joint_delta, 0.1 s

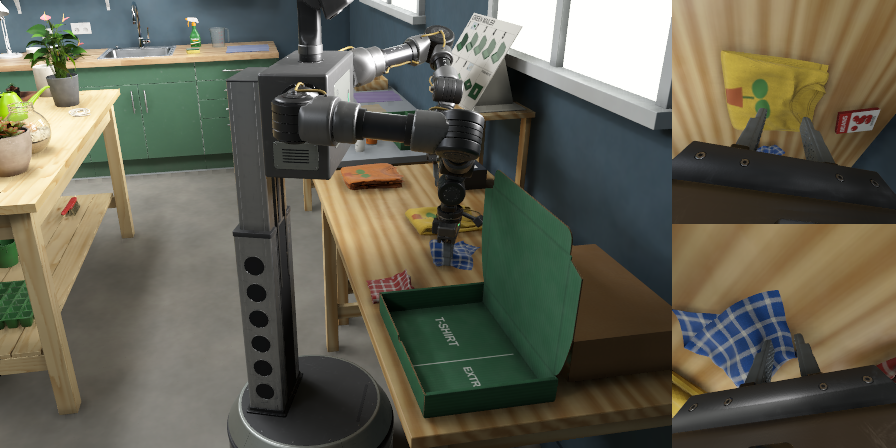R joints 89 6 -123 103 -55 -9 11, 436 -63 847, 1 5 -100, -12 -99 -5, 30. L joints 104 44 -125 131 -56 -12 94, 412 266 949, 9 -12 -99, 97 25 6, 48. Torso joints 798. Base. Camera 459 -1657 1658, -19 89 -41, 98 20 -2

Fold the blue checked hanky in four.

R510502506510493506507500 L492494508487506505406500 B500500500
